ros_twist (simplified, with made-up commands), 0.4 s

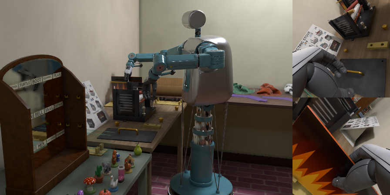R 514 -493 169, 15 -1 -99, 37 93 4, 0, tips 15 40 124, 23 54 125, 8 54 126. L 422 441 254, 0 0 -100, -50 87 0, 34, tips 15 -22 124, 24 -71 125, 6 -71 125. Base. Camera 601 2173 644, -9 -97 -22, -100 9 0

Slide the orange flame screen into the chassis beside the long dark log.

right_twist: {linear: {x: 0.002, y: 0.008, z: 0.201}, angular: {x: 0.02, y: 0.00, z: -0.02}}
right_gripper: {position: 0.000}
right_thumb: {thumb_x: 0.000, thumb_y: 0.000, thumb_z: 0.000}
right_index: {index_x: 0.000, index_y: 0.000, index_z: 0.000}
right_middle: {middle_x: 0.000, middle_y: 0.000, middle_z: 0.000}
left_twist: {linear: {x: 0.000, y: 0.000, z: 0.000}, angular: {x: 0.00, y: 0.00, z: 0.00}}
left_gripper: {position: 0.034}
left_thumb: {thumb_x: 0.000, thumb_y: 0.000, thumb_z: 0.000}
left_index: {index_x: 0.000, index_y: 0.000, index_z: 0.000}
left_middle: {middle_x: 0.000, middle_y: 0.000, middle_z: 0.000}
cmd_vel: {linear: {x: 0.000, y: 0.000}, angular: {z: 0.000}}
